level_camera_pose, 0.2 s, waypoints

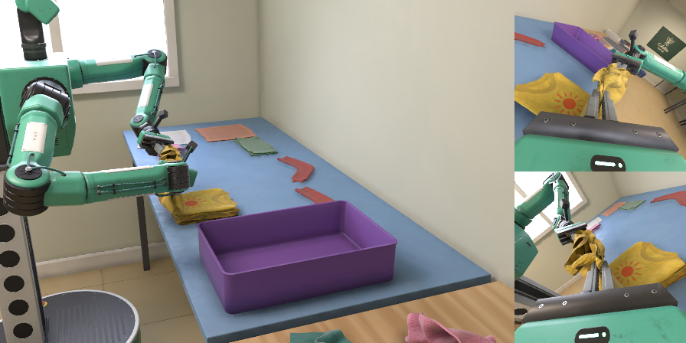R -254 556 1550, -13 26 96, 93 35 4, 7. L -304 552 1681, 53 26 -81, -73 -35 -59, 7. Base. Camera 740, -1 34 94, 100 2 0
R437639638487526596593535504007 L424638670553526419427465441007 B500500500

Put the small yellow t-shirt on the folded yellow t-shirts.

R442643640493531595587549490007 L430642672558531425441451435006
